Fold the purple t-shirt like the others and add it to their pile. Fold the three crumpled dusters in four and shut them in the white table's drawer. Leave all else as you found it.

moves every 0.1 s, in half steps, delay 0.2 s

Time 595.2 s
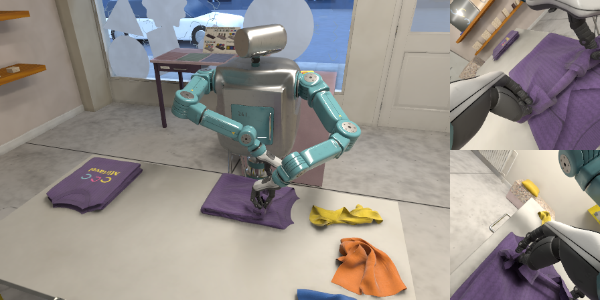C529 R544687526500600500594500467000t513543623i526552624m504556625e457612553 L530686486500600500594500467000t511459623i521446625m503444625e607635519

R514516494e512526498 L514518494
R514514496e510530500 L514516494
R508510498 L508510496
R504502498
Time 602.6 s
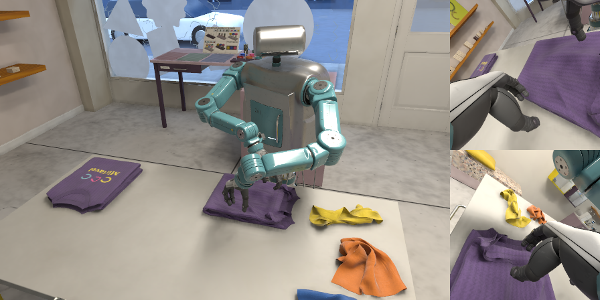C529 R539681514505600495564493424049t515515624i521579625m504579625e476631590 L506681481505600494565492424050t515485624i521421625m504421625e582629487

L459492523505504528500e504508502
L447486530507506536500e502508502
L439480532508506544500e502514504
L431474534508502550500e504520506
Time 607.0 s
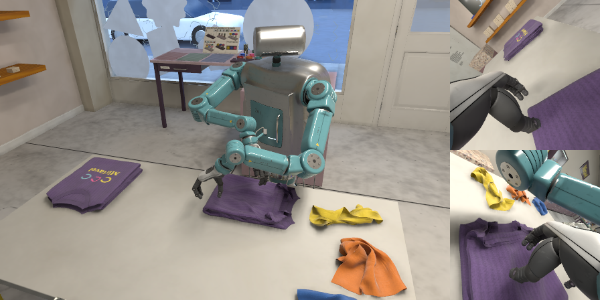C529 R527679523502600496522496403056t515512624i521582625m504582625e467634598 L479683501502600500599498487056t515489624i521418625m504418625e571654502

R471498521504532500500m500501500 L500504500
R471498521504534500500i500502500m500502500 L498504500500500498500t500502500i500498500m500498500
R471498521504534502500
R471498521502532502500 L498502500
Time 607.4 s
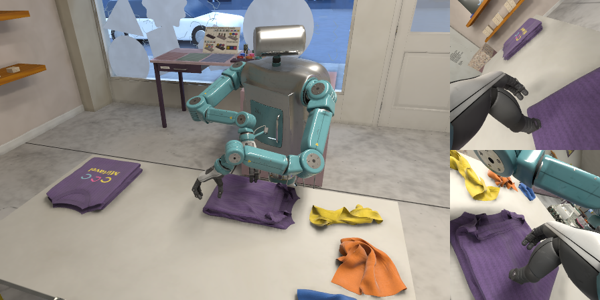C529 R522679527501600499501498400058t515510624i521583625m504583625e465634600 L479684501502600499599498487057t515489624i521417625m504417625e570654503

R473500519502532500500
R473504519504532500500 L500502500500500498500
R473506519504532500500 L500502500
R473506517502532500500
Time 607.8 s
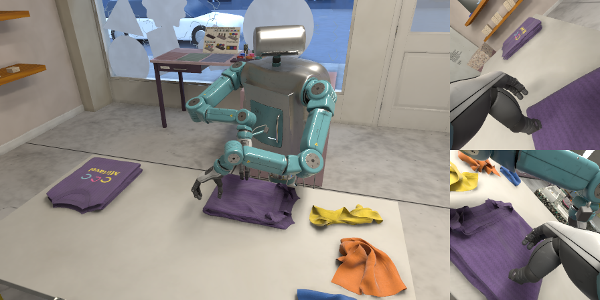C529 R516678531501600500477500403060t515510624i521584625m504584625e464636602 L479684501503600499599497487060t515491624i521416625m504416625e570654503

R475506517502532498500e498504504 L498502500
R475506517502532498500 L498502500500500498500
R473506517502532500500
R473506519502534500500
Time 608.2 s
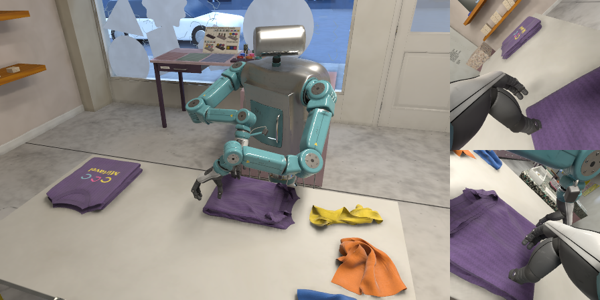C529 R510680535502600501454502411060t515510624i521584625m504584625e464638603 L479685501504600500599496487060t515491624i521416625m504416625e569653503

R473506519504534498500 L500502502
R473506517504532498500 L498502500498500498500
R473506517502532500500 L498502500
R473506517502532500500e500506504
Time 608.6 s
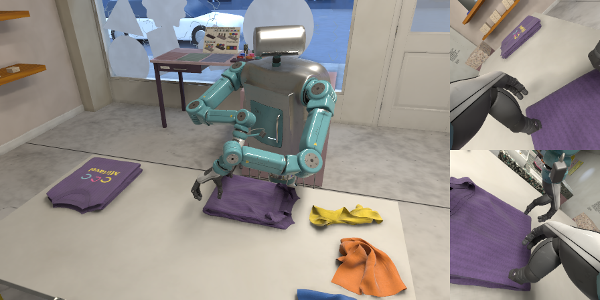C529 R504681540504600503432505427060t515510624i521584625m504584625e464641605 L479685501505600499599495487060t515491624i521416625m504416625e568653503

R475506517502532498500e496494502 L500504502
R475506517502532498500e492486500
R475508517502532500500e492482498 L500504500500500498500
R475510515502532500500e492484498 L500504500
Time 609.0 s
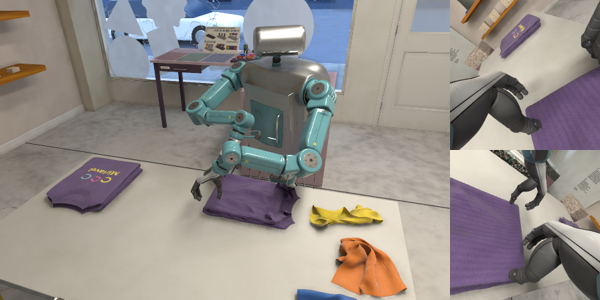C529 R498682544506600502416506446060t515510624i521584625m504584625e463640606 L479685501506600499599494487060t515491624i521416625m504416625e568653503

R480514511504524498500e492488502 L498508500500500498500
R484520509502514496500e492492506 L498512500500500496500
R486524508502510496500e490492508 L498514500500500496500
R486524506502508496500e494498506 L498514500500500496500
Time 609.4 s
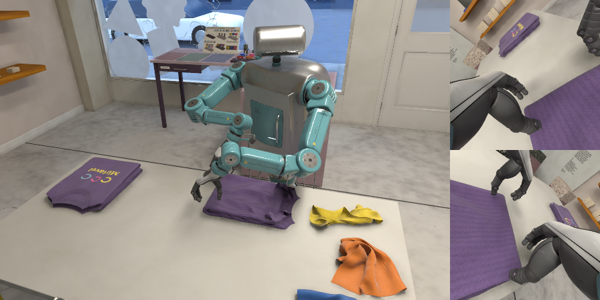C529 R494686546508600503408508462060t515510624i521584625m504584625e461637606 L478687501508600499599492487060t515491624i521416625m504416625e567653504

R492514502 L500510500
R498506502
R502502500500500500500
R502500500
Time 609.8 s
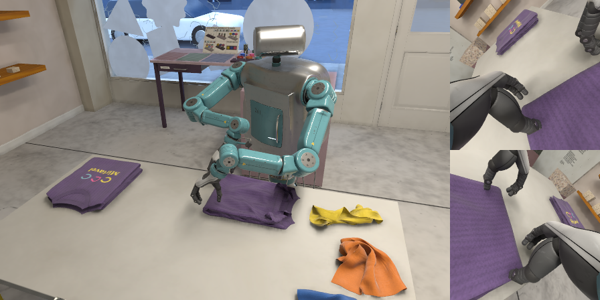C529 R492689547510599503407510465060t515510624i521584625m504584625e460637607 L478689501510600499599490487060t515491624i521416625m504416625e567653504

R500500500 L500502500
R500508500 L500508500
R500516500 L500516500
R500518500 L500518500
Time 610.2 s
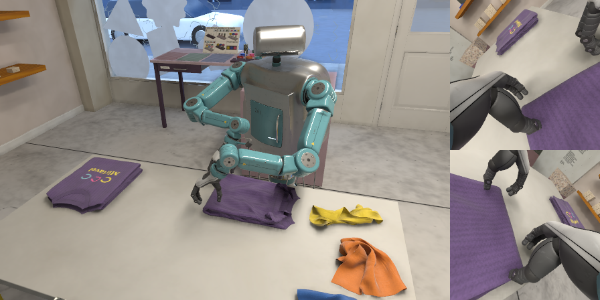C529 R492689547510599503407510465060t515510624i521584625m504584625e461637607 L478689501510600499599490487060t515491624i521416625m504416625e567653504

R498518500 L500518500
R498518500 L500518500
R500516500 L500518500
R500514500 L500516500
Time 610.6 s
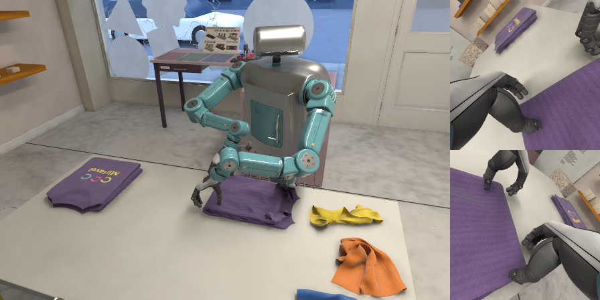C529 R492693547510599503407510465060t515510624i521584625m504584625e461639608 L478693501510600499599490487060t515491624i521416625m504416625e567654505

R500514500 L500514500
R500512500 L500512500
R500510500 L500510500
R500510500 L500510502
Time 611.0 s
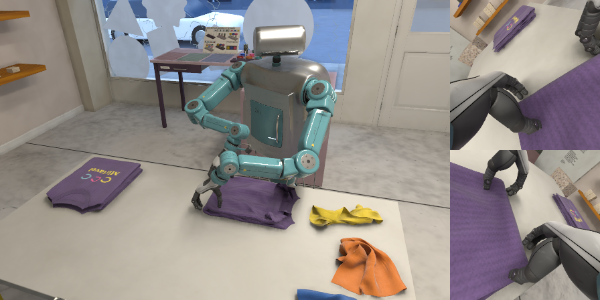C529 R492696547510599503407510465060t515510624i521584625m504584625e462641608 L478696501510600499599490487060t515491624i521416625m504416625e567655506

R500510500t500499500 L500510502
R500508500 L500506500
hold
hold
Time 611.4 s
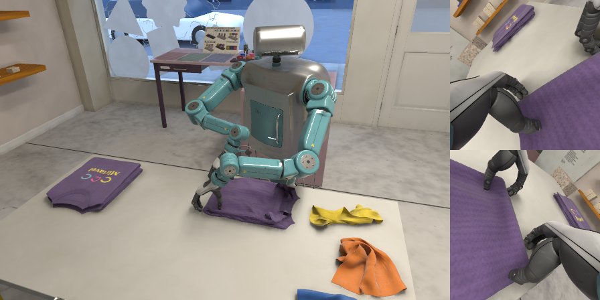C529 R492698547510599503407510465060t515509624i521584625m504584625e462642608 L478698501510600499599490487060t515491624i521416625m504416625e567656506

R502502502t500502500i500499500m500499500 Lt500498500i500502500m500501500
Rt500505500i500497500 L504502500t501495500i500503500
R504502502t501516499i500490499m500495499 L506502498t501484499i500510500m500505500
R504502502t501522498i500486499m500493499 Lt502478497i499514499m500507499
R504502502t500503500i500497500m500496500 L504502500t502470494i499519497m500511498
Rt500504500i500496500m500497501 L504502500t503469491i499520495m500514497
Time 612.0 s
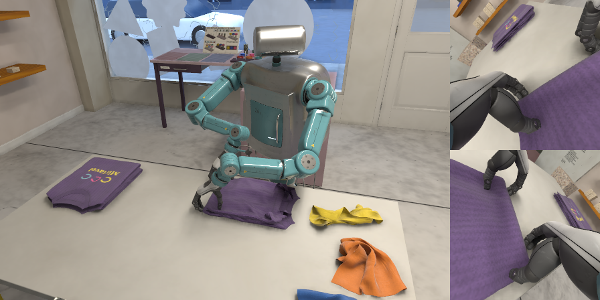C529 R493698547510599503407511465049t515516624i521578625m504582625e462642608 L479698501510600499599490487049t515484624i521422625m504419625e568656506

R502502502t501514497i499489498m500493499 L504502498t501481495i500513497
R504502502t502525493i499481496m500490498 L504502498t501493498i500506499m500507499
R504502502t502524493i499483496m500490498 L504502498t500501501i500502500m500501501
R504502502t501513496i500491498m500493499 L504502498t499510503i500496501m500498502
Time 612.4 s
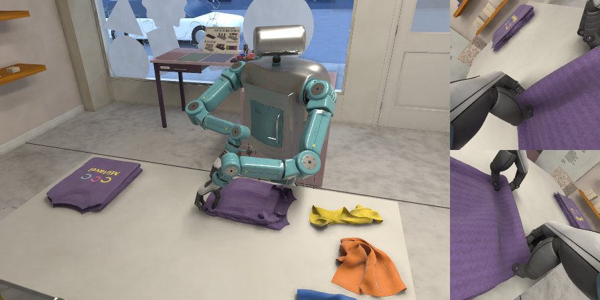C529 R493698548510599503407511465034t516524623i521571625m504577625e462642608 L480698501510600499599490487011t516460619i520437622m504432623e569656506

R504502502t500501501i500497500m500496501 L504502498t499516504i500492502m500496502
R504502502t499498501i500498500m500499501 L506502498t499514504i501494502m500498502
R504502500t499495502i500500501m500501501 Lt499511503
R506502500t499491503i500503501m500501501 L506502500t499504502i500501501m500502501
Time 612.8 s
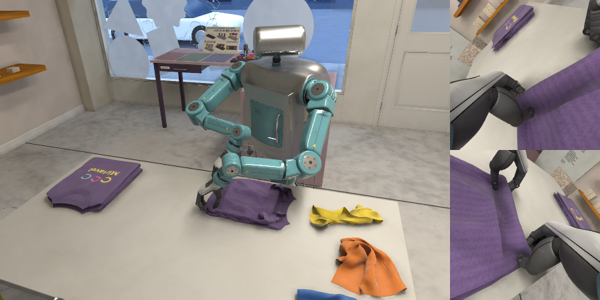C529 R494698548510599503407510465009t517540620i520561623m504566623e463642608 L480698501510600499599490487021t516468622i521433624m504431624e569657505

R506500502t499488504i501505502 L506502500t500495500i500502500m500502500
Rt499492503i501502501m500499501 L506502498t501483496i499510498m500505498
R504502502t499499501i500499500m501500500 L504502498t503472490i499517494m500510496
R504502502t500510498i500493498m500497499 L502502498t503469487i499520493m501511496
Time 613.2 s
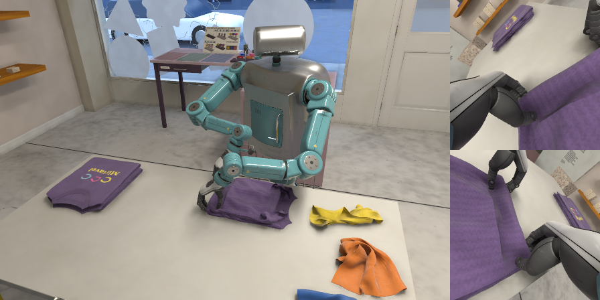C529 R495698548510599503407510465020t516532623i521566625m504567625e463643608 L482698501510600499599490487026t515472624i521431625m504431626e571657505

R506502502t501520494i499486496m500494498 L502500498t503475489i500516494m501509497
Rt503528488i499481493m500490497 L504500498m500507498
R504502502t503525488i499482493m500491497 Lt503477489i499516494m500508497
Rt503524488i499482493m500492497 L504500498t503476488i499517493m500509497
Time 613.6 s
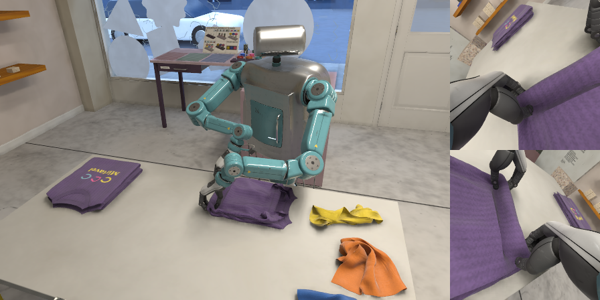C529 R496698549510599503407510465010t516538622i521561624m504564624e463643608 L482698501510600499599490487007t515460621i521439623m505438623e571657505

R504502502t503524488 L504500498i499518493
R504502502t503525488i500481493m501493498 L504502498m500509497
R504502502i500480492m501492497 L504502498t503475488
R504502502t503526487e500496496 L504500498i498518493m500509497
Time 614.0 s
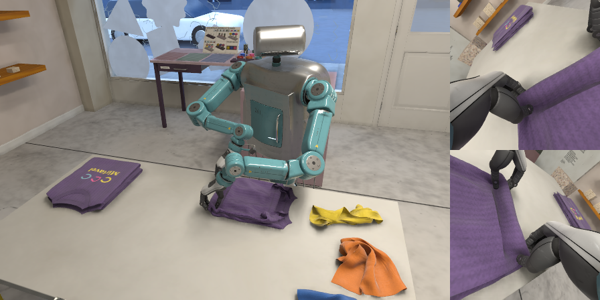C529 R496697549510599503407510465004t516541622i520560624m504560623e464643607 L483698501510600499599490487006t516459621i522439624m504438624e572657505

R506502502i498479492m500491497 L504500500m501510497
L504502500i498519493
Ri501479491 Lt504474487m501510496
R502502502t504527487i503478491 L502500498i500520492m500510496
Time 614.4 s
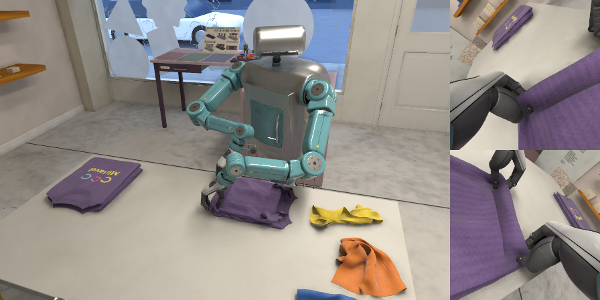C529 R497697549509600503407510465004t515541622i518560625m504559624e464643607 L484698501510600499599490487005t515459622i520439624m504439624e573657504

Lt504473487
Rt502528486m501491496 Lm500510496
Rt501530485i491482492
Lt504472486i499520492
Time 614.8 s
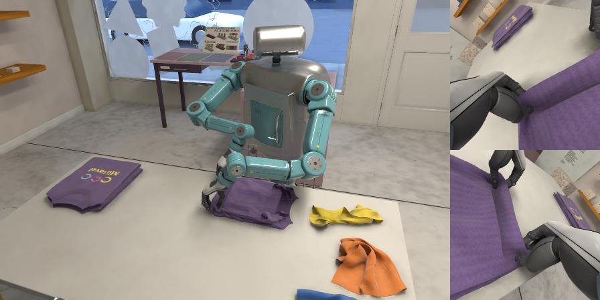C529 R497697549509599503407510465004t519539623i529556624m504559624e464643607 L485697500510600499599490487005t516460622i521440624m504440625e573657504

Rt501530485i493481491 Lm501511495
R500502502i499478490
hold
Rm499490496
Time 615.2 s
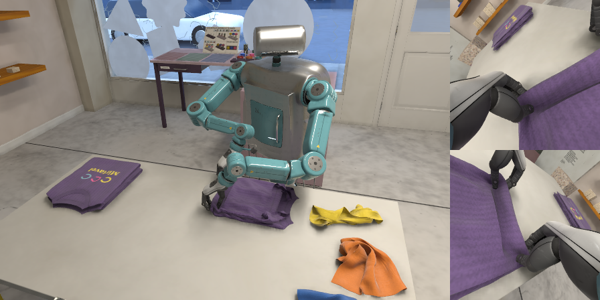C529 R498697549510599503407510465003t518540623i525558625m505559624e464643607 L485697500510600499599490487005t517460623i524441624m505440625e573657504

hold
R500500500m500490496 L500500500
R498490500502500502500t501530485 L498490500500500502500
R498480500502500506500 L498480498500500504500t503471485
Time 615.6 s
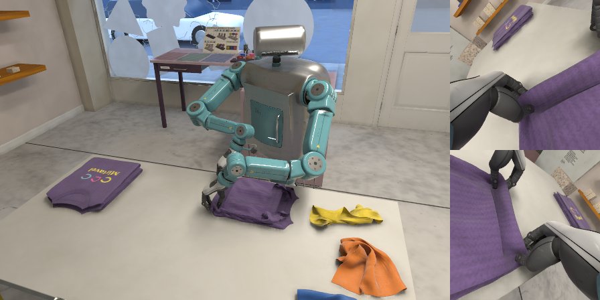C529 R498697549510599503407510465003t518540623i525558625m504559624e464643607 L484697500510600499599490487005t517460623i524441624m505440625e573657504

R498476498502500506500e500478486 L498474498502500506500
R498474498502500506500e497470482 L496474498502500506500
R496472498502500506500e495462480 L496472498502500506500
R494470498502500506500e495456480 L496470496504498506500
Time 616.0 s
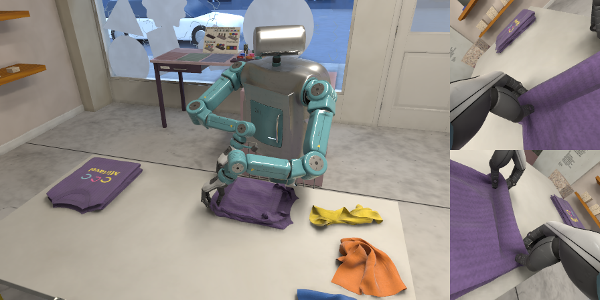C529 R497693549506600505406507466003t519540623i525558625m505559625e464639604 L484693500506600500599494487005t517460623i524441624m505440625e574656503

R492464496504498508500e497446478 L496464494504498508500
R492458496504496510500e499442478 L498460494504496510500
R490456494504494512500e501438478 L496456492504496512500
R488454494504494512500e501436480 L496454492504496512500
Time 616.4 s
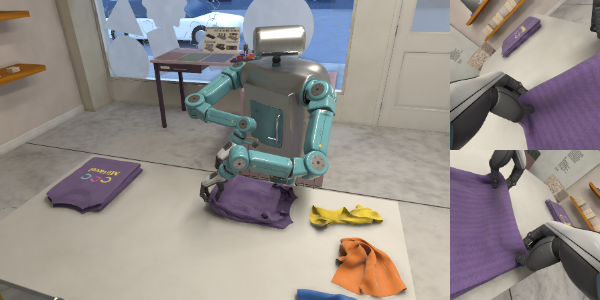C529 R495685548500600507407502464003t519540623i525558625m505559625e463628600 L483685499500600502599500488005t517460623i524441624m505440625e575655502

R488454494504496510500e503436482 L496454492504494510500
R488454494504496510500e504436486 L496454492504494510500
R488452494504496510500i494478490e506434488 L496454492504496512500
R486452494504494512500m500489495e508432490 L496452490504496512500
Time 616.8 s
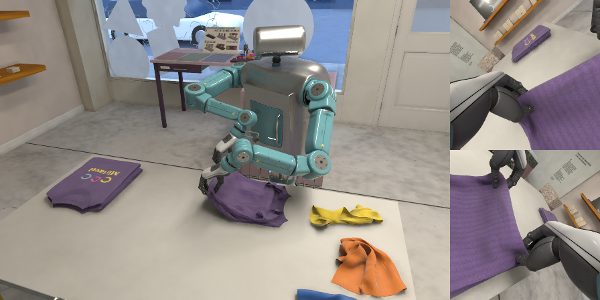C529 R493676547492599509408496461003t519540623i525558625m505559625e463618597 L482677498493600504599508492005t517460623i524441624m505440625e576654501

R484452493504492512500e510432494 L496452490502492512500
R480450491504490512500e504442502 L496450490502490512500
R478448491502488512500e504442506 L496450490502488512500
R476450491502488514500e506438508 L496450490502488512500
